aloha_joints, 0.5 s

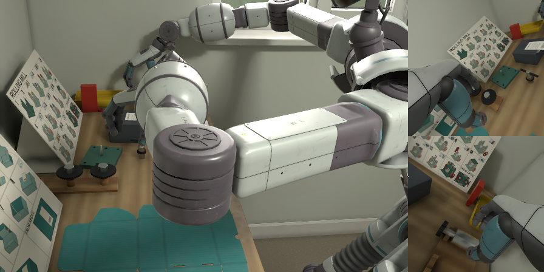R joints 120 61 -111 70 110 -40 -18, 855 -533 88, 0 1 -100, 94 34 0, 53, tips 21 21 153, 34 94 155, 9 95 154. L joints 118 50 -93 126 49 -69 70, 679 78 202, 13 -3 -99, -96 25 -13, 61, tips 22 -17 153, 33 -99 155, 9 -99 154. Torso joints 463. Base. Camera 295 1070 758, 16 -87 -47, -98 -21 5
[2.056, 0.869, -1.629, 2.193, 0.862, -1.200, 1.219, 0.51, 0.022, -0.017, 0.153, 0.033, -0.099, 0.155, 0.009, -0.099, 0.154, 2.096, 1.070, -1.937, 1.230, 1.915, -0.693, -0.321, 0.45, 0.021, 0.021, 0.153, 0.034, 0.094, 0.155, 0.009, 0.095, 0.154, 0.463, 0.000, 0.000, 0.000]

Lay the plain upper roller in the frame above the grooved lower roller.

[2.057, 0.869, -1.629, 2.193, 0.862, -1.201, 1.220, 0.51, 0.022, -0.017, 0.153, 0.033, -0.099, 0.155, 0.009, -0.098, 0.154, 2.030, 1.065, -1.921, 1.232, 1.910, -0.644, -0.334, 0.44, 0.021, 0.021, 0.153, 0.034, 0.094, 0.155, 0.009, 0.094, 0.154, 0.463, 0.000, 0.000, 0.000]
